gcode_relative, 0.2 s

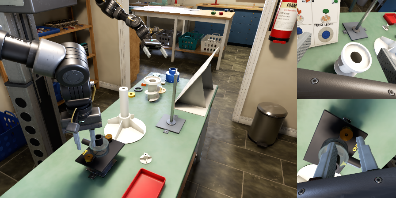R 394 -443 902, 0 0 -100, -90 -43 0, 33. L 549 246 985, 53 -74 -41, -76 -63 17, 110. Base. Camera 649 -891 1356, -11 86 -51, 99 14 2

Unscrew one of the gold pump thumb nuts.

T1 G91 G1 X-0.4 Y-1.0 Z-13.1 A0.0 B0.0 C-6.6 S32.7
